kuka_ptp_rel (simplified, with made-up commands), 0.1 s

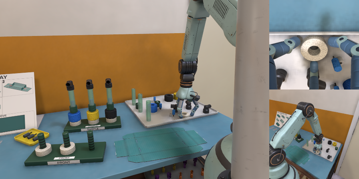R joints 26 41 113 7 21 -78, 399 -198 28, 0 0 -100, 69 73 0, 58, tips 0 -37 147, 32 18 147, -32 18 147. Torso joints 307. Base. Camera -154 449 406, 82 -50 -28, -53 -85 -3

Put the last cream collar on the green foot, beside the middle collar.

PTP_REL {A1 0.00, A2 0.07, A3 -0.06, A4 0.00, A5 0.01, A6 0.00}
GRIP(58.5)
